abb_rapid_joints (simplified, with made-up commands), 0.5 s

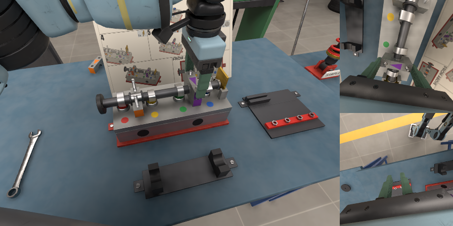R joints 155 72 -92 125 -64 108 36, 366 -330 1039, 0 0 -100, -36 93 0, 22. L joints 135 8 -89 78 102 -96 2, 528 -8 971, -1 1 -100, 93 36 0, 78. Torso joints 337. Base. Head 8 51. Camera 212 10 1232, 62 8 -78, 13 -99 0
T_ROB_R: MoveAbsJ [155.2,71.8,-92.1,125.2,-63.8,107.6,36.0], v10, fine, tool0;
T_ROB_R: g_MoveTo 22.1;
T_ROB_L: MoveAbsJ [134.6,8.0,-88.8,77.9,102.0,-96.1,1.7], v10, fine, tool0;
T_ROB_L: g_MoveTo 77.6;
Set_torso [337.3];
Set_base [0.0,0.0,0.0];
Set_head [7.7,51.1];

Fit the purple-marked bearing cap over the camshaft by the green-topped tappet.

T_ROB_L: MoveAbsJ [134.5,8.1,-89.0,78.6,101.6,-95.7,2.1], v10, fine, tool0;
T_ROB_L: g_MoveTo 97.1;
Set_base [-0.1,-0.1,0.0];
